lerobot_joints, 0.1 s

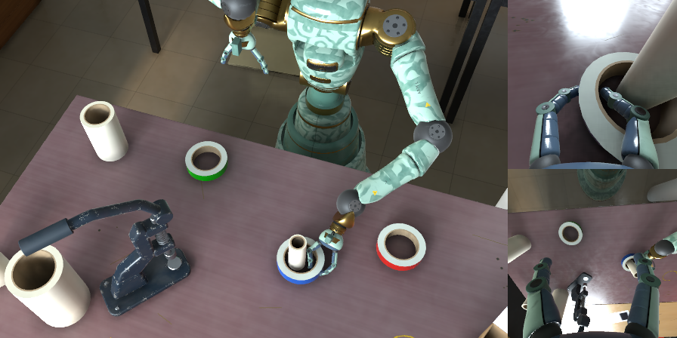R joints 153 35 -110 95 136 -101 -33, 340 -110 1149, 0 0 -100, 0 100 0, 83, tips 0 -50 96, 0 49 97. L joints 71 40 -82 80 21 -30 151, 602 145 816, 84 -21 -50, -25 -97 0, 18, tips 0 14 95, 0 -15 96. Torso joints 298. Camera 1111 238 2025, -50 -23 -84, -34 94 -5
{"right_j1.pos": 153.2, "right_j2.pos": 34.9, "right_j3.pos": -109.7, "right_j4.pos": 95.2, "right_j5.pos": 135.8, "right_j6.pos": -101.5, "right_j7.pos": -33.2, "right_grip.pos": 100, "right_thumb_x.pos": 0.0, "right_thumb_y.pos": -49.5, "right_thumb_z.pos": 96.5, "right_index_x.pos": 0.0, "right_index_y.pos": 49.0, "right_index_z.pos": 96.9, "left_j1.pos": 70.7, "left_j2.pos": 39.6, "left_j3.pos": -82.4, "left_j4.pos": 79.5, "left_j5.pos": 20.8, "left_j6.pos": -29.8, "left_j7.pos": 150.6, "left_grip.pos": 22, "left_thumb_x.pos": 0.0, "left_thumb_y.pos": 13.8, "left_thumb_z.pos": 95.2, "left_index_x.pos": 0.0, "left_index_y.pos": -15.5, "left_index_z.pos": 96.1, "t1.pos": 298.0}

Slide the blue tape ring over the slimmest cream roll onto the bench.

{"right_j1.pos": 153.2, "right_j2.pos": 34.9, "right_j3.pos": -109.7, "right_j4.pos": 95.2, "right_j5.pos": 135.8, "right_j6.pos": -101.5, "right_j7.pos": -33.2, "right_grip.pos": 100, "right_thumb_x.pos": 0.0, "right_thumb_y.pos": -49.5, "right_thumb_z.pos": 96.5, "right_index_x.pos": 0.0, "right_index_y.pos": 49.0, "right_index_z.pos": 96.9, "left_j1.pos": 70.7, "left_j2.pos": 39.6, "left_j3.pos": -82.4, "left_j4.pos": 79.5, "left_j5.pos": 20.8, "left_j6.pos": -29.8, "left_j7.pos": 150.6, "left_grip.pos": 27, "left_thumb_x.pos": 0.0, "left_thumb_y.pos": 16.0, "left_thumb_z.pos": 95.2, "left_index_x.pos": 0.0, "left_index_y.pos": -17.3, "left_index_z.pos": 96.1, "t1.pos": 297.9}
